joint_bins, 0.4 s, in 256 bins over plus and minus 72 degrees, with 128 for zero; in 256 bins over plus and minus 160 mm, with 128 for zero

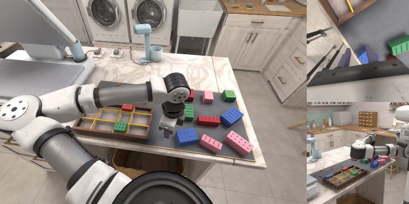R joints -70 94 82 142 82 91 32, 538 -5 964, 1 0 -100, 97 -25 1, 44. Torso joints 662. Base. Head 9 49. Camera 247 12 1451, 65 10 -75, 15 -99 0

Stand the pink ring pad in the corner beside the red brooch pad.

167 132 131 121 127 124 110 102 128 128 128 128 128 128
